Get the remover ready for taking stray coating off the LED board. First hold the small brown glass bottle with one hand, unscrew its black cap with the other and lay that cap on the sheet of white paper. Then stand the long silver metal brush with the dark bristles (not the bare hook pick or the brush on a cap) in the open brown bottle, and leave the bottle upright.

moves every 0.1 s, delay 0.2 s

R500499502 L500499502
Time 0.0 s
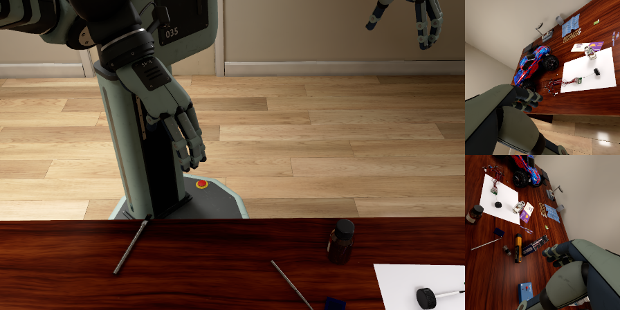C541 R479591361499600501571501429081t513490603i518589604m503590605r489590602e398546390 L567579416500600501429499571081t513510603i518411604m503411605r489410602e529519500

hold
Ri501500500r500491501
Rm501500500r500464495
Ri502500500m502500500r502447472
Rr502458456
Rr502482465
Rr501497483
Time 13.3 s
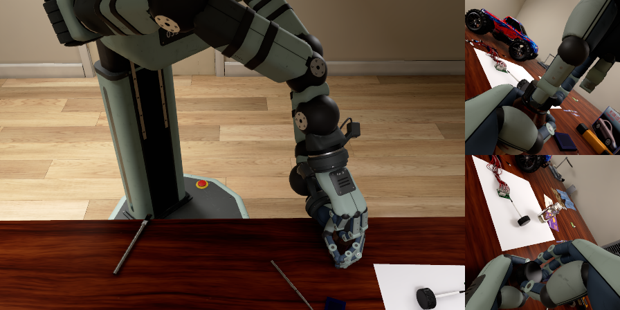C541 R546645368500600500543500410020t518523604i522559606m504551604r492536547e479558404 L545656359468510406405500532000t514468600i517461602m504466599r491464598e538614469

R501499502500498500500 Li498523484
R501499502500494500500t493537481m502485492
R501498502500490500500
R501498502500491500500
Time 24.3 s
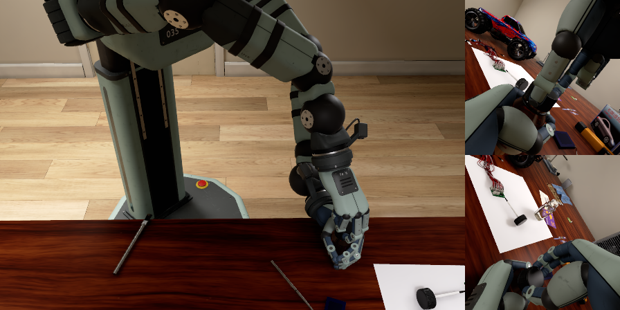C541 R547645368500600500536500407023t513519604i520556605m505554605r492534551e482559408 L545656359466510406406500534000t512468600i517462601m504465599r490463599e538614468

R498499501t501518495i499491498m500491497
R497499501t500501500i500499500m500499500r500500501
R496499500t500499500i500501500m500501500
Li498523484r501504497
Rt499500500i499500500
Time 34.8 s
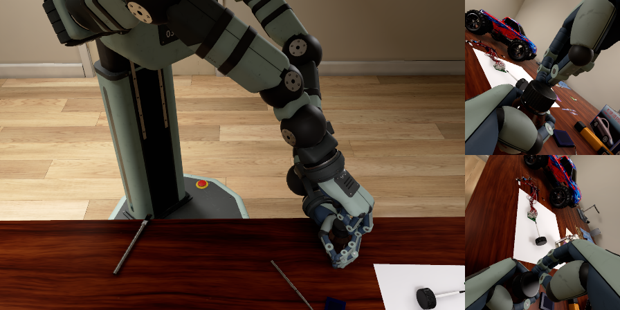C541 R548644368501600498579498439000t507546596i518548604m507550604r492536547e472554400 L544656360467510406406501533000t513466598i517461602m504465599r490462599e538614469

Rt508516490m498477487
R495500502t506510494i497488494m498481489r500500501
R494498501t504489505i501506501m499497496r500499504
R495497500t503465510i502522503m500514499r500498507
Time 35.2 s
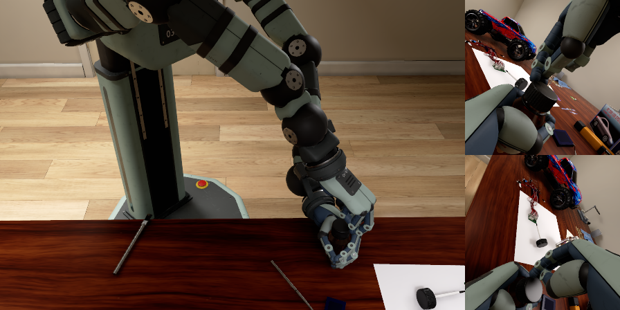C541 R549643369502600499579498439000t510551595i519540602m505550606r492536547e472553400 L543656359467510406406501533000t513467599i517461601m504465599r491464598e537614468

R495497499t502459509i502524502m500519499r500500506
R496498499500508501500t501468505i500522501m500519500r500499505
R498500500501520501500t500483501i499511500m500509500
R500500501500527500500t500494500m500502500
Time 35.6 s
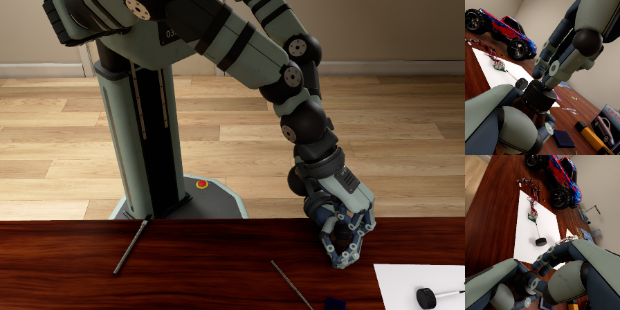C541 R548642369501600499579499439023t512524604i521559605m505561605r492534553e472552400 L544656359467510406406500533000t513467599i517461602m504465599r491465597e538614468

R500500502500529500500
R500499501500526500500 Lt505474486r501503498
R499500501500520500500
R499501501499512500500
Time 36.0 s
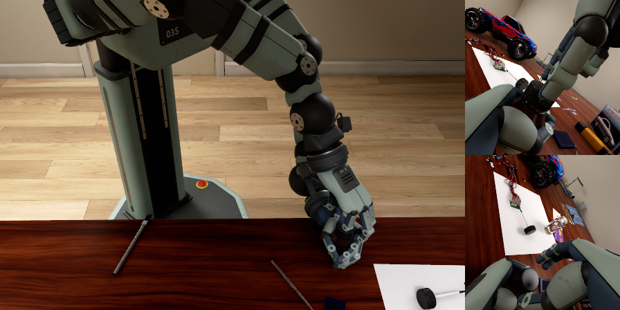C541 R547642368500600500554500416049t512509605i520569605m505570605r492534556e478554405 L545656359467510406406500534000t513467599i517461602m504465599r491465597e538614468

R499502501499505500500 Lr499495503
R499503501
R499504500
R499505500
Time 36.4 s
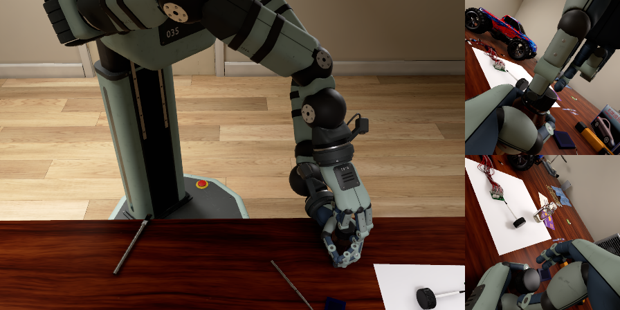C541 R547643369500600499536499407049t512509605i520569605m505570605r492534556e482557409 L545656359467510406406500534000t513467599i517461602m504466598r492465597e538614469

R499505500 Li498521487r499500500
R499503501
hold
Li498522486r500501500
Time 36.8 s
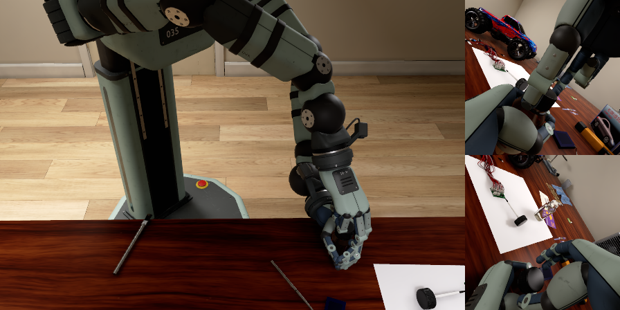C541 R547645368500600499536499407049t512509605i520569605m505570605r492534556e482559409 L544656359466510406406500534000t513467599i517461602m504465599r491461599e538614469

hold
hold
Lr501502500
Rt500503500i500498500m500498500
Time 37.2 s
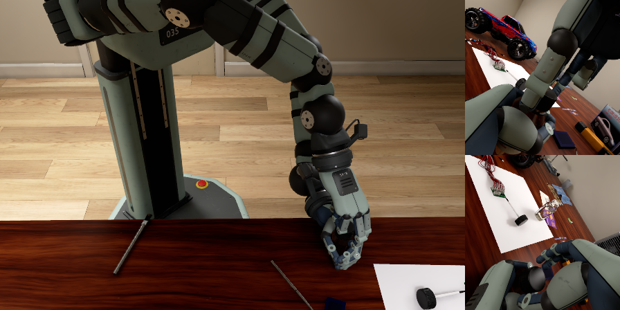C541 R547645368500600499536499407049t512509605i520569605m505570605r492534556e483559409 L545656359466510406406500534000t513467599i517461602m504465599r490461599e538614469

R497499500t500506500i500495500m500495500
R496499500i500495500m500495500
Rt500505500i500495500m500495500
Rt500504500i500495500m500495500 Li498522485r500503499
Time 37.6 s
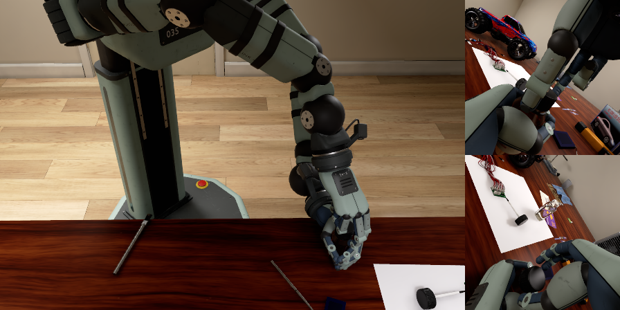C541 R547645368500600499536499407044t512511605i520567605m505568605r492534556e482559408 L545656359466510406406500534000t513467599i517461602m504465599r491461600e538614469

Rt500504500i500495500m500495500
Rt500504500i500495500m500495500
Rt500505500i500495500m500495500
Rt500501500i500494500m500495500
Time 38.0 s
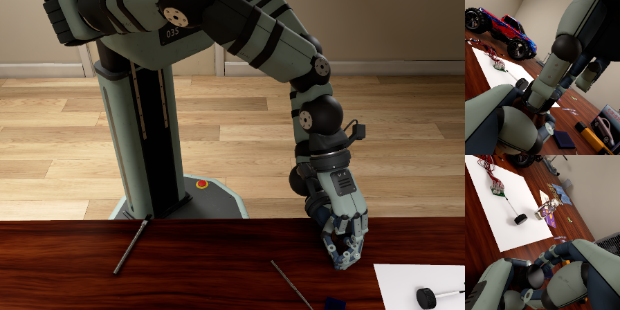C541 R547645368500600499536499407032t512516605i520561605m505561605r492534556e482558408 L545656359466510406406500534000t513467599i517461602m504465599r490462600e538614469

Ri500499500m500495500
Rm500495500 Lt505475487i498521486r501503498
Rm500497500
Rt502519495i498489497m500493496r500500499
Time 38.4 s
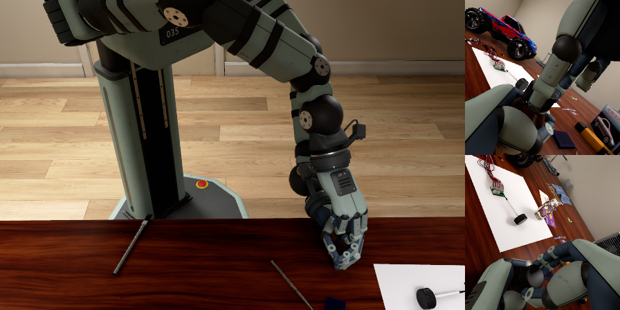C541 R547645368500600499536499407027t512517605i520558606m505555606r492534556e482558408 L544656359466510406406500534000t513467599i517461602m504465599r490462600e538614469

Rt503531490i498483495m499488494r500500497 Lr500501499
Rt503528491
R499499501500498500500t504530489i498483494m499487494r500500497
R500499501500492500500t504529489m500488495r500500498
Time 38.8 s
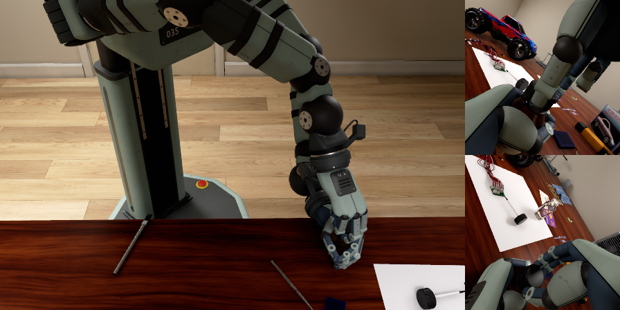C541 R546645368500600499536499407023t512520604i520557605m505553605r492534554e482558408 L545656359466510406406500534000t513467599i517461602m504465599r491463599e538614469

R500499501500485500500t504530488i497481494r500500498
R500498501500481500500t504534485i497479493m501488494r500500498
R500498502500481500500t503537482i497477491m500486493r500500498
R500498502500481499500t502538481i496475490m500486492r500500498
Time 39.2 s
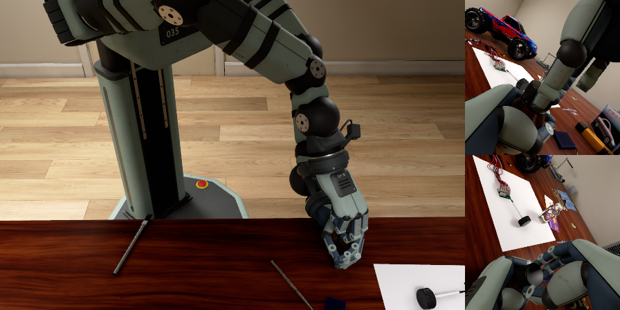C541 R546645368500600499546499411021t514521604i520557606m504551604r492534551e480557406 L545656359467510406406500533000t513467599i517461602m504465599r491463598e538614469

R500498502500482499500t500537481r500501498e488500487
R501498502500489500500m501489494
R501499502 Lt504475487i498522485
Rt495537481i495473489m500490494r500501499
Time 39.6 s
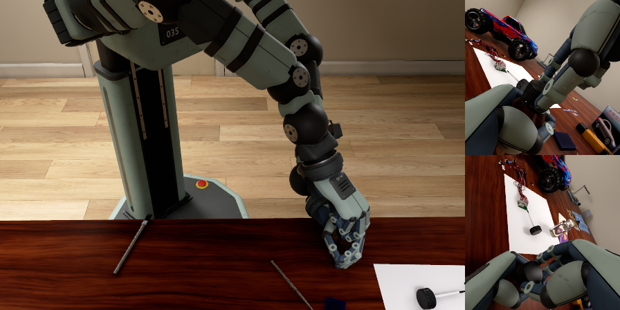C541 R546645368500600499568499427019t519522604i522558606m504548603r492534549e474554401 L545656359467510406406500533000t513467599i517461602m504465599r491463598e538614469

hold
Rt493533484i497477492m501492496 Lr500500501
R500498502501497500500t492528488i499480493m502495497r500501499
R501499503501495500500t491525490i499481494m502496498
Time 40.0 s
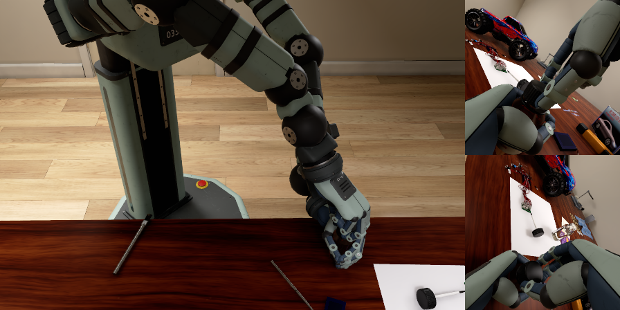C541 R546645368500600499570499429019t518522604i519559606m503548603r492535547e474555401 L545656359467510406406499533000t513467599i517461601m504465599r491463598e538614469

R502499504500494500500t493520492i498483495m501498499 Lr500503499
R502499505500495500500t503510497i498486496m501500500
Rt510507499i498485496m500496499
Rt510505500i498486497m500497499
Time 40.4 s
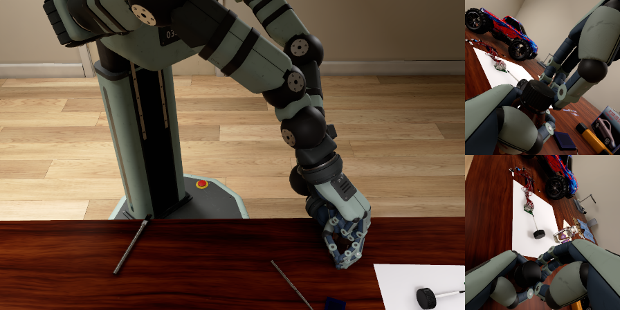C541 R547645367500600499574499433003t504535599i520556605m505546602r492536547e473554400 L545656360467509406406500533000t513467599i517461601m504465599r490462600e539614469

Rt509505500i499487497
Rt508501500i499489497m499500500
R500500505t508500501i499491498m500501501
R499500503t508495502i499496498m500506501r500499502
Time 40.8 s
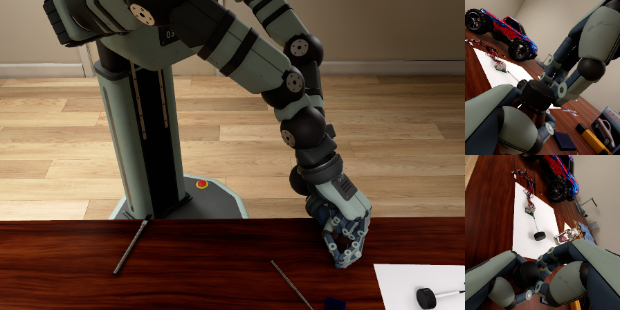C541 R547645367500600499575499434004t505534601i520556606m505545603r492536547e473554400 L545656360467509406406500533000t513467599i517461601m504465599r490463600e539614469

R497501502t507486503i499504499m500515502r500499504 Li498522485r501503499
R497501502t507482503i500509499m500518502r500497506
Rt507483502i500509499m500514501r500498506
Rt504488501i500507500r500499505
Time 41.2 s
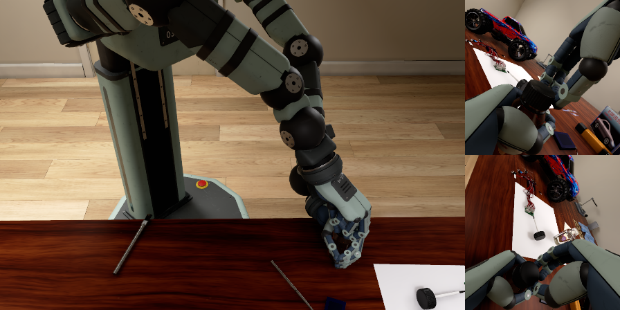C541 R546645367500600499576499434013t507529602i520557606m505552604r492535548e472554400 L545656360467509406406500533000t513467599i517461601m504465599r490463600e538614469

R499499501500501500500t501496500i500503500
R499499501500504500500i499500500
R500499501500508500500t499502500i500499500
R500499502500513500500
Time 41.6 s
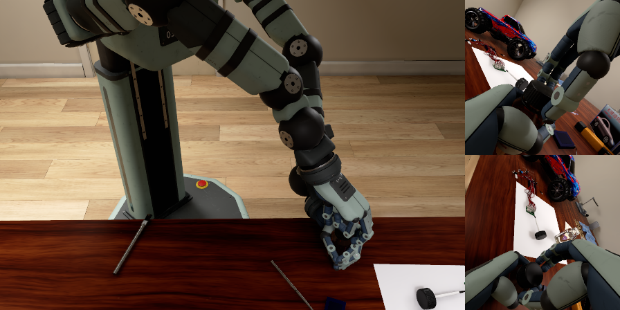C541 R546645368500600500575500434042t513511605i520567605m505565605r492533555e472554400 L544656359466510406406500534000t513467599i517461601m504465599r490463600e538614469

R500499502500517500500
R501499503500518500500
R500500503500516500500 Lr501504498
R500500502500510500500
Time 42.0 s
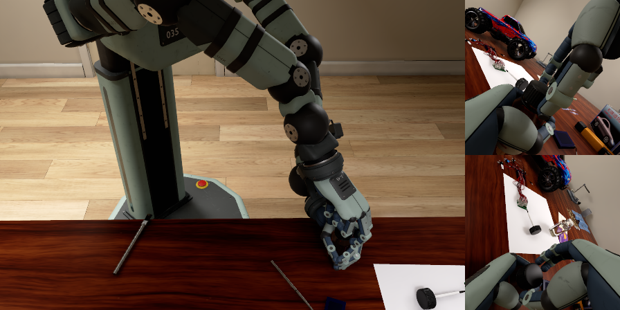C541 R546645368500600500563500422040t513513605i520566605m505566605r492534555e476555402 L544656359466510406406500534000t513467599i517461601m504465599r490463600e538614469

R499499501
hold
Lt504475488r500503498
Rt501508500i498493500m498492500
